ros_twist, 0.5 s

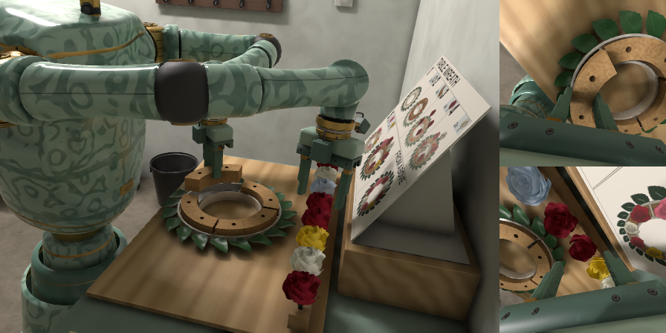R 614 -59 137, -5 -11 -99, 93 -37 0, 70. L 350 68 87, 0 0 -100, 72 -70 0, 35. Base. Camera 647 -760 523, -22 87 -44, 96 26 5

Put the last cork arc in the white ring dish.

right_twist: {linear: {x: 0.001, y: -0.001, z: -0.035}, angular: {x: 0.00, y: 0.00, z: 0.00}}
right_gripper: {position: 0.070}
left_twist: {linear: {x: -0.002, y: 0.002, z: -0.011}, angular: {x: 0.00, y: 0.00, z: -0.01}}
left_gripper: {position: 0.027}
cmd_vel: {linear: {x: 0.000, y: 0.000}, angular: {z: 0.000}}
